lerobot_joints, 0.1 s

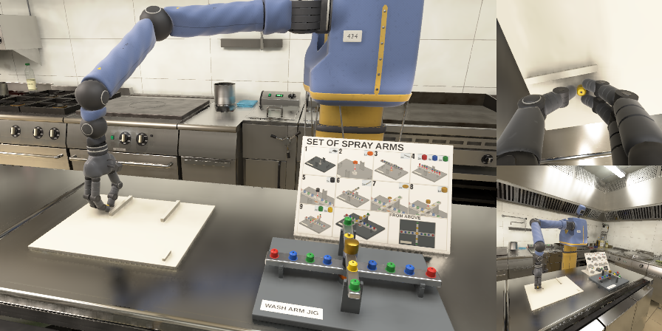R joints 86 74 -116 73 -61 7 108, 625 -842 33, 0 0 -100, 96 -28 0, 8, tips 0 -16 176, 15 14 178, -15 14 178. Torso joints 896. Base. Camera 1563 -193 565, -92 -17 -36, -18 98 0
{"j1.pos": 86.0, "j2.pos": 74.5, "j3.pos": -116.1, "j4.pos": 73.4, "j5.pos": -60.8, "j6.pos": 6.7, "j7.pos": 107.5, "grip.pos": 5, "thumb_x.pos": 0.0, "thumb_y.pos": -16.0, "thumb_z.pos": 176.2, "index_x.pos": 15.2, "index_y.pos": 14.4, "index_z.pos": 178.1, "middle_x.pos": -15.2, "middle_y.pos": 14.5, "middle_z.pos": 177.8, "t1.pos": 895.5, "forward.pos": 0.0, "left.pos": 0.0, "turn_left.pos": 0.0}

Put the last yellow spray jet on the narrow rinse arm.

{"j1.pos": 86.0, "j2.pos": 74.5, "j3.pos": -116.1, "j4.pos": 73.4, "j5.pos": -60.8, "j6.pos": 6.7, "j7.pos": 107.5, "grip.pos": 2, "thumb_x.pos": 0.0, "thumb_y.pos": -13.5, "thumb_z.pos": 175.6, "index_x.pos": 15.2, "index_y.pos": 11.8, "index_z.pos": 177.4, "middle_x.pos": -15.2, "middle_y.pos": 13.4, "middle_z.pos": 177.5, "t1.pos": 895.5, "forward.pos": 0.0, "left.pos": 0.0, "turn_left.pos": 0.0}
